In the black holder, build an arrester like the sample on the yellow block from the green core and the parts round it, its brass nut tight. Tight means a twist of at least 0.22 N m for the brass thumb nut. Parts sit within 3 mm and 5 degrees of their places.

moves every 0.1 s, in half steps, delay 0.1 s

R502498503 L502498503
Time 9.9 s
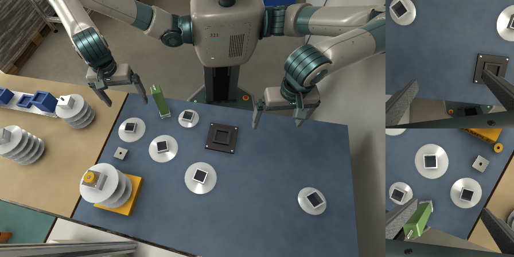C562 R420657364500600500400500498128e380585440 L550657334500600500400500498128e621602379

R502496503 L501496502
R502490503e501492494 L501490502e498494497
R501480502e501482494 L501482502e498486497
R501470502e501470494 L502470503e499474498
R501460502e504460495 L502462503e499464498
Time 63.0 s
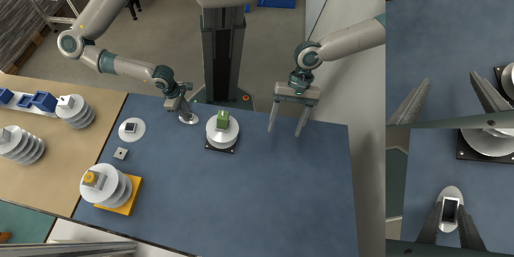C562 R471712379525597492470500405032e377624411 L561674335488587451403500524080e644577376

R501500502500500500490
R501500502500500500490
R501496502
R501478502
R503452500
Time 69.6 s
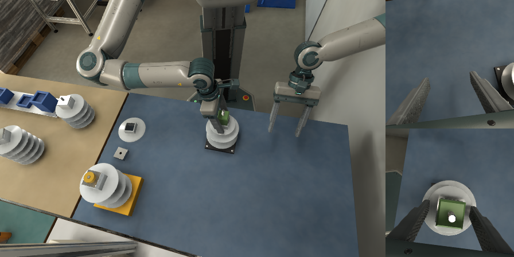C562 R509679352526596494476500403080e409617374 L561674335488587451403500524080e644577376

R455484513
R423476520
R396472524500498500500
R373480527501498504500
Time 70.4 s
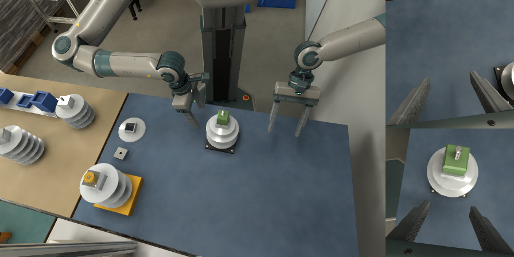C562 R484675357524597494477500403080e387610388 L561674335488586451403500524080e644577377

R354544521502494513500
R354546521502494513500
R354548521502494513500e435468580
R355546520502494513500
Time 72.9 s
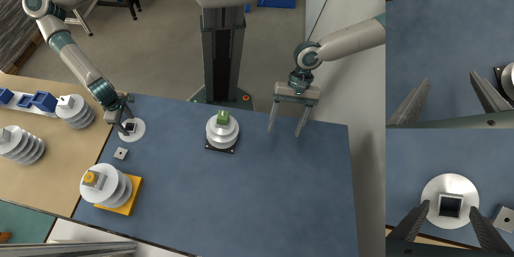C562 R402708368500600500490500401080e359598429 L561674335488587451403500524080e644577376

R501524502
hold
hold
hold
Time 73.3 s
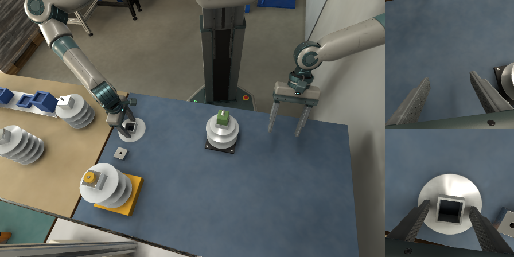C562 R402713368500600500490500401080e360600427 L561674335488587451403500524080e644577376

hold
R501498502500500500460
R501498502500500500460
R501498502500500500460
R502498503501500502460
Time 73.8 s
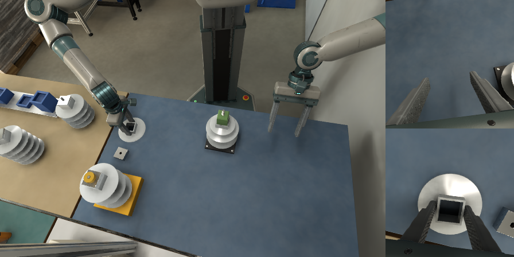C562 R402713368500600500490500401046e360600427 L561674335488587451403500524080e644577376

R501498502500500500490
R501498502500500500490
R504486502500500500490
R507464500
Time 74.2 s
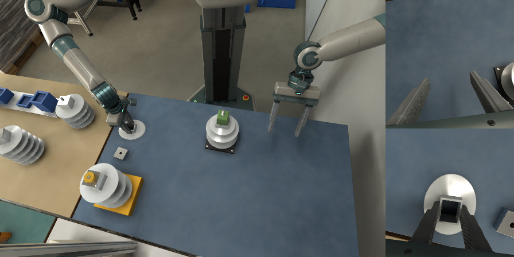C562 R402713368500600500490500401039e360600427 L561674335488587451403500524080e644577376

R523436498500502500500
R546410496500504500500
R574396493
R601394488500504500500
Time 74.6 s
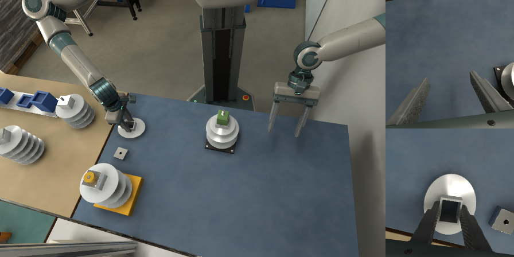C562 R404706367500600500489500401039e359598428 L560674335488587451403500524080e644577376

R617398486
R627402483500504500500
R628406485e542510415
R631406486503504500500e549506402
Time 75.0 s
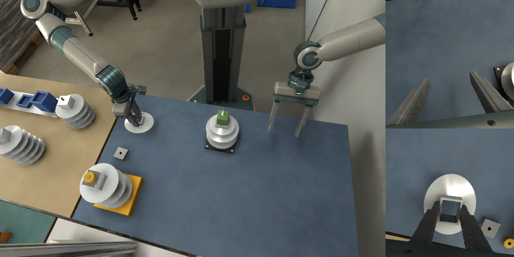C562 R420690365500600499487499401039e361598421 L561674335488587451403500524080e644577376

R631406486502504499500
R633408484502504499500
R633410484500504500500
R633412484500504500500
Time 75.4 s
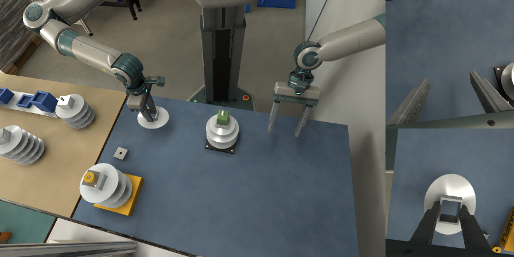C562 R440676362500600500484500401039e369598407 L561674334488587451403500524080e644577376

R634414483500504500500
R637416484500504500500
R640420484500504500500
R641426483500504500500e623482387
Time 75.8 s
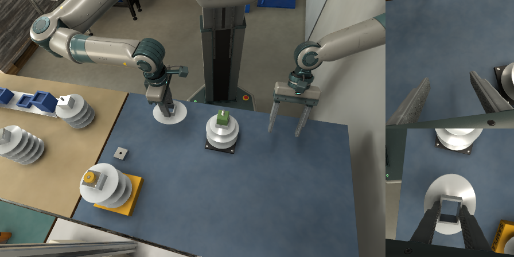C562 R461663359500600500482500402039e381599389 L561674335488587451403500524080e644577376

R644432483500506500500e628478393
R647440484
R647452484500504500500
R646468482500504500500
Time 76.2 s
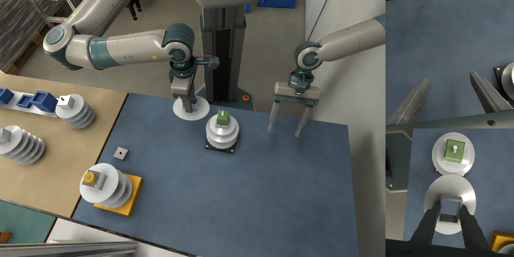C562 R482652356500600500479500402039e400596372 L561674334488587451403500524080e644577376

R631494486500504500500
R608526488499504498500
R575548494499504498500
R543558498
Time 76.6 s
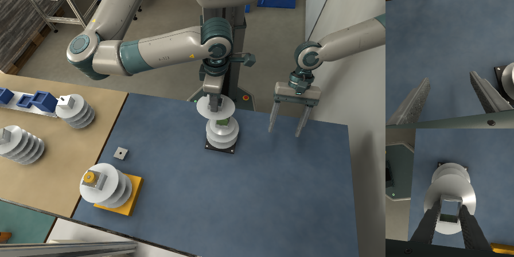C562 R505651352499600501477501403039e423597361 L561674334488587451403500524080e644577376

R517550500
R504532502
hold
R498504501500500500490
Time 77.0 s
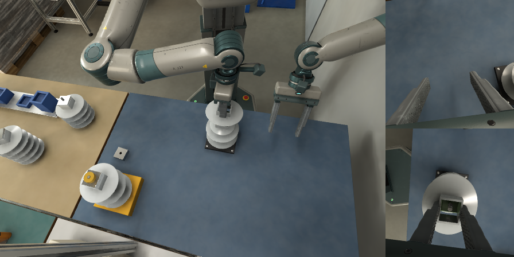C562 R509658352500600501476501403041e425601361 L561674335488587451403500524080e644577377

R498500501500500500490
R498498501500500500490
R500498503500500500490
R498498504499500498490
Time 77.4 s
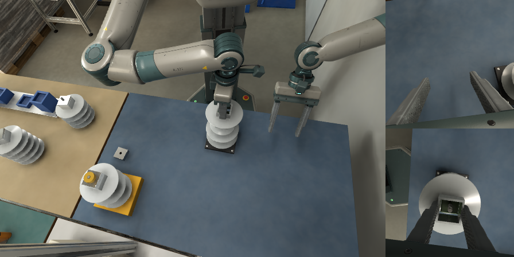C562 R509659352500600501476501403046e425601361 L561674335488587451403500524080e644577377

R498498504499500498490
hold
R498498501
hold
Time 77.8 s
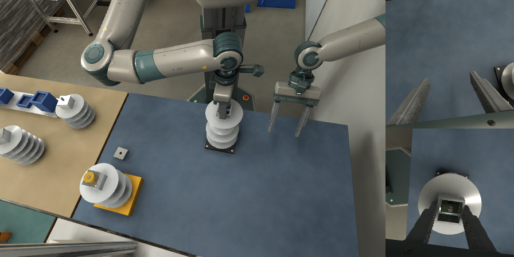C562 R509659352500600500476500403048e425601361 L561674335488587451403500524080e644577377

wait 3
R497498502
hold
hold
R495510504498500501500
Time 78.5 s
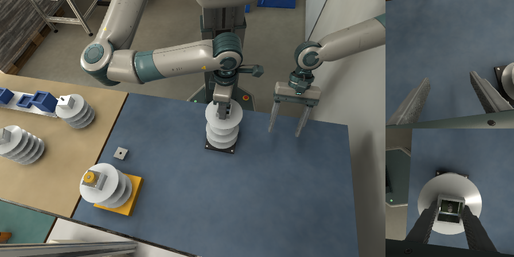C562 R509659352500600500476500403048e425601361 L561674335488587451403500524080e644577377

R495524504
R495544504
R496556505
R497560502500502500500
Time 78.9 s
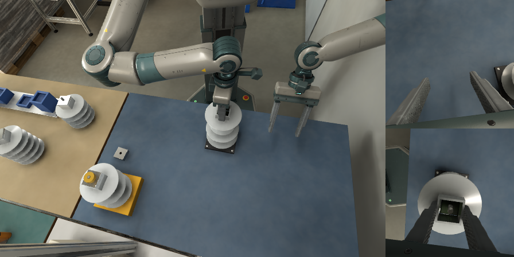C562 R508663352500600500476500403048e425603362 L561674335488587451403500524080e644577377

R498556504
R498538504
R498520504
hold
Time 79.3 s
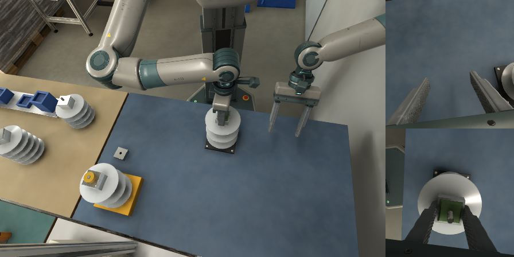C562 R508671352500600500476500403048e424608363 L561674334488587451403500524080e644577377

hold
hold
R498502504501500502532
hold
R500500503
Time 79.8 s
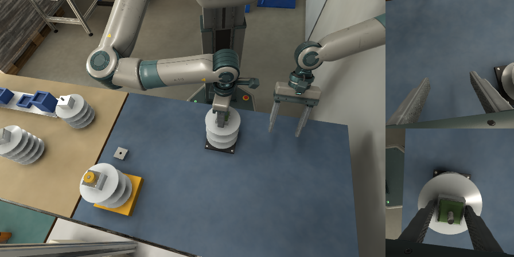C562 R508672352500600500476500403075e424609364 L561674335488587451403500524080e644577377

hold
R490492503499500498500
R469484508
R439476515498502497500
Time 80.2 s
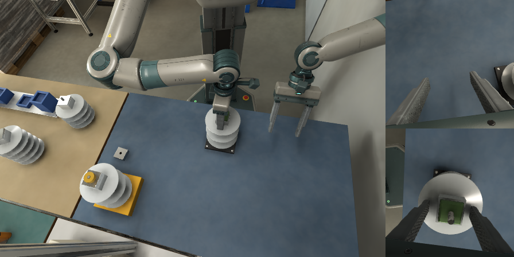C562 R508672352499600500476500403080e424609364 L561674335488587451403500524080e644577377

R407470522498502494500
R380476526497502492500
R360488526498502491500e351478578
R353506524498504491500
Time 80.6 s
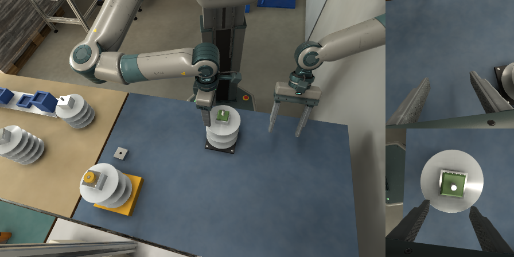C562 R494668355503600498475499403080e411607369 L561674335488586451403500524080e644577377

R353524519498504491500
R353538516498504491500
R355546515498504491500
R355550512498504491500
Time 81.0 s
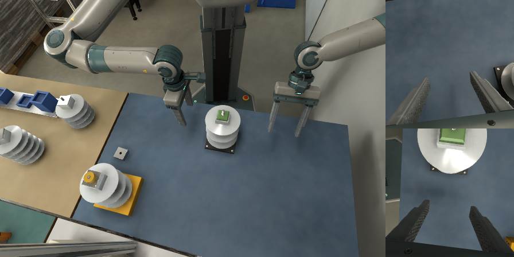C562 R471672358508600497473500404080e388604384 L561674335488586451403500524080e644577377

R357552508497504492500
R356552500497504492500
R357554491497504492500
R357554481496504491500
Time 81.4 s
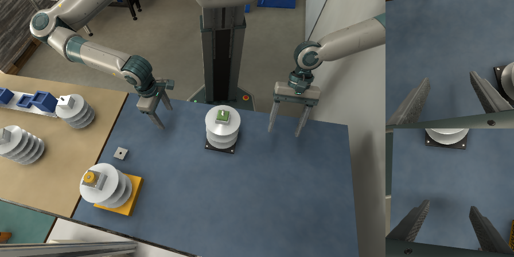C562 R449680359512599496471500404080e371602404 L561674335488586451403500524080e644577377

R358554473496504491500
R361554463496504491500e465476563
R364554454497504492500
R367554444497504492500
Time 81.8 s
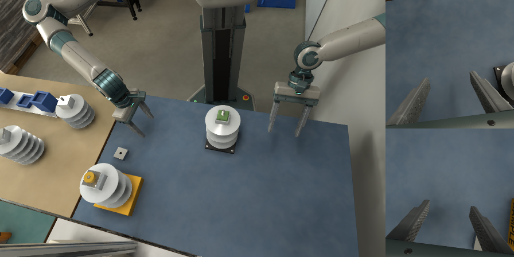C562 R428689355517598495469500405080e363599419 L561674335488587451403500524080e644577377

R371552436495504494500
R377550431495504494500
R386546430495504494500
R404540437
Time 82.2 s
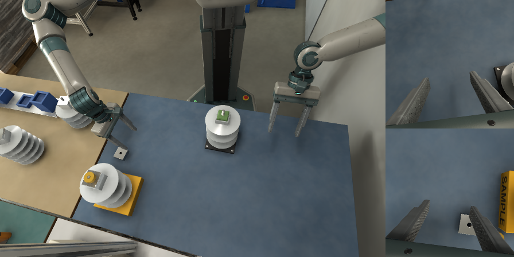C562 R408697345522597493468501405080e361598422 L561674335488587451403500524080e644577376

R426530447496502495500
R451520464
R473510480
hold
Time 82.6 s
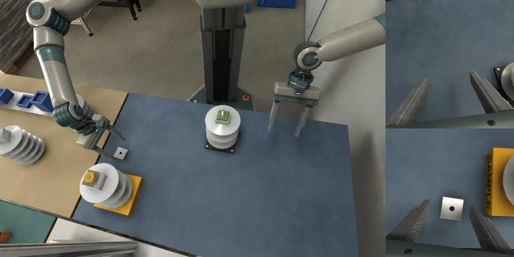C562 R396703337524597492467501406080e363602419 L560674334488587451403500524080e644577376

hold
hold
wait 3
R504496502
hold
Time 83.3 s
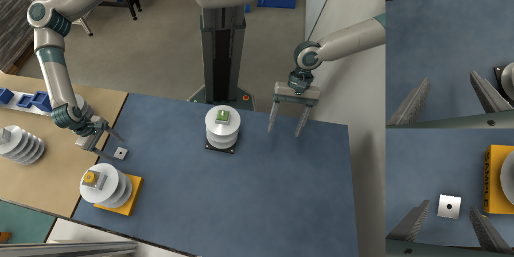C562 R395703336524597492467500406080e364602418 L561674335488587451403500524080e644577377

R504496502
hold
hold
R503512500
R503526500
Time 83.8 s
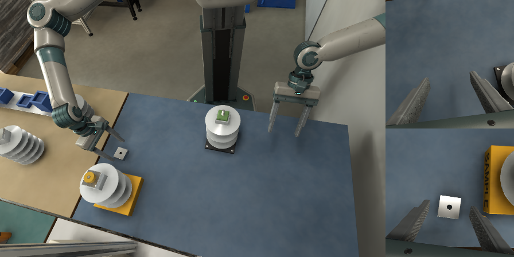C562 R395703336524597492467500406080e364602418 L561674335488587451403500524080e644577376

R504544502
R504552502
R503550500
R504542502
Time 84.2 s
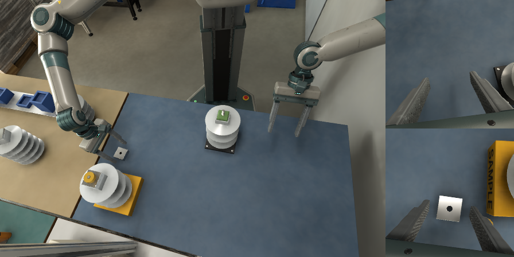C562 R396709336524597492467500406080e365605417 L561674335488587451403500524080e644577376

R501526502
hold
hold
hold
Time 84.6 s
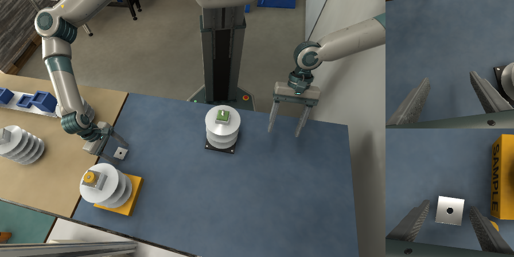C562 R396714336524597492467500406080e367608416 L561674335488587451403500524080e644577376

hold
R501498502498500501460
R501498502498500501460
R501498502500500500460
R502496503500502500460
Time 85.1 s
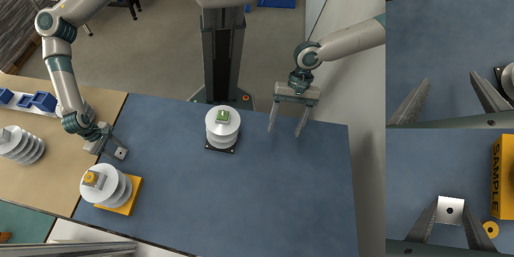C562 R396714336524597491467500406049e367608416 L561674335488587451403500524080e644577376

R502494503500500500490
R505476504500500500490e498488497
R512454503500498500490e491474502
R534426505
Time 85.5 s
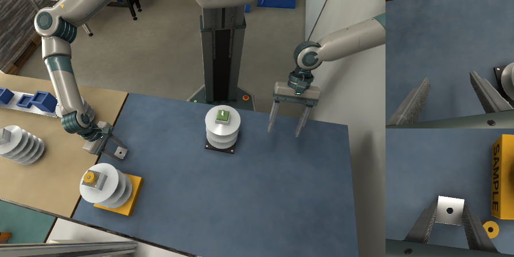C562 R396713336524597491466500406049e366608416 L561674334488587451403500524080e644577376

R560410511500498500500
R589406516500498500500
R612412517500496500500
R624418520
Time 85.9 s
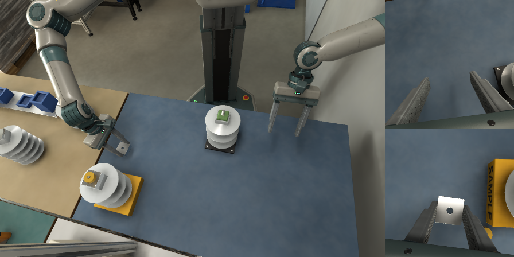C562 R405701337524597491467500406049e364602418 L561674335488587451403500524080e644577377

R633424522502496499500
R635426522
R637428524500496497500e519492459
R635428522
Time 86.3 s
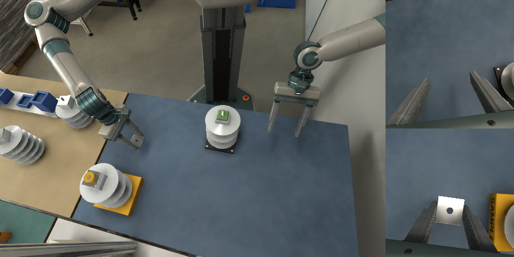C562 R424689340524597492469500405049e364600415 L561674334488587451403500524080e644577377

R635428522499496498500
R635428522502496499500
R635428522
R635428522502496499500
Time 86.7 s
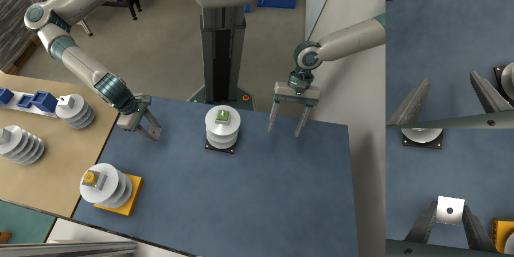C562 R445678343524597492470499404049e368599408 L561674335488587451403500524080e644577376

R635428522500496500500
R635428522500496500500
R635426522500496500500
R634426523e580494409
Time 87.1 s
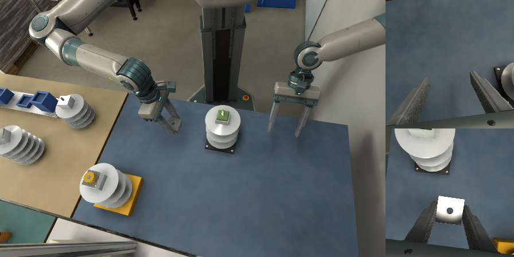C562 R466668345524597492472500404049e376600397 L561674335488587451403500524080e644577376

R634428523500496500500e587486406
R637432524
R637438524500496500500
R634454523
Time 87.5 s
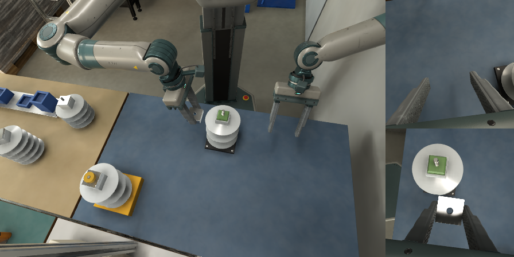C562 R486657348524597493474500404049e388599383 L561674335488587451403500524080e644577376

R625472522499496498500
R603490518
R578502515
R547504510
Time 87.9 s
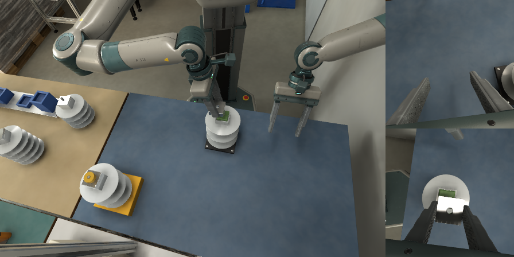C562 R505653351525597493475499403049e404598370 L561674334488587451403500524080e644577376

hold
hold
hold
hold
hold
